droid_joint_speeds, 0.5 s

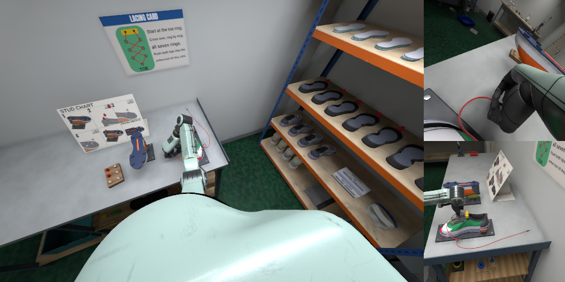R joints 17 31 68 37 -109 -100, 616 -46 27, 0 0 -100, -4 100 0, 0, tips 23 48 127, 25 65 129, 8 53 85, -13 49 76. Torso joints 712. Base. Camera 94 -35 822, 51 -28 -81, -48 -88 0

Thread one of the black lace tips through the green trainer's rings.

[0.00, 0.00, 0.03, 0.01, -0.03, 0.02, 1.00, 0.000, 0.000, 0.000, 0.000, 0.000, 0.000, 0.000, 0.000, -0.002, 0.000, 0.000, 0.000, 0.000, 0.000, 0.000, 0.000]
